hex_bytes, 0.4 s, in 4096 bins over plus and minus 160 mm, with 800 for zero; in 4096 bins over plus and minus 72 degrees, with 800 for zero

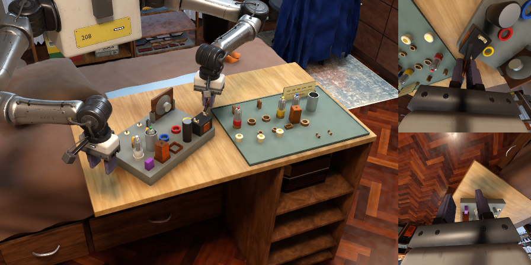R -254 850 919, 0 100 0, -89 0 46, 42. L 46 887 1288, 0 100 0, -96 0 28, 12. Base. Camera 1829, 1 62 78, 100 -1 0

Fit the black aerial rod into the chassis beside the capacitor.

8008008008008008008CB85D86C82D7FF7FE9BFFFD800800800
